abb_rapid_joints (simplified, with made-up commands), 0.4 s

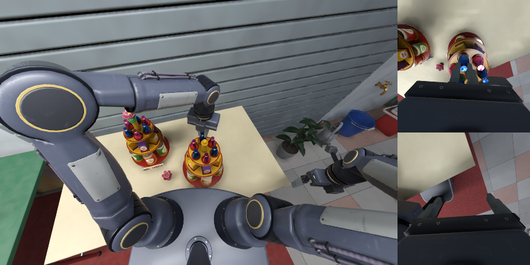R joints 10 -11 -42 129 -27 46 -33, 177 -440 221, 0 0 -100, -7 -100 0, 110. L joints -39 29 3 100 -18 65 33, 367 -19 304, 0 0 -100, -32 -95 0, 15. Torso joints 573. Base. Head 0 56. Camera 42 -1 795, 56 0 -83, 0 -100 0
T_ROB_R: MoveAbsJ [10.5,-11.3,-42.5,128.7,-27.3,46.4,-32.6], v10, fine, tool0;
T_ROB_R: g_MoveTo 110.0;
T_ROB_L: MoveAbsJ [-38.9,29.3,3.0,100.1,-17.9,65.3,32.8], v10, fine, tool0;
T_ROB_L: g_MoveTo 15.0;
Set_torso [573.3];
Set_base [0.0,0.0,0.0];
Set_head [0.0,56.1];

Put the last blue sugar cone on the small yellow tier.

T_ROB_L: MoveAbsJ [-38.5,29.8,2.8,101.2,-18.2,63.4,32.7], v30, fine, tool0;
T_ROB_L: g_MoveTo 12.5;
Set_head [-0.1,56.1];
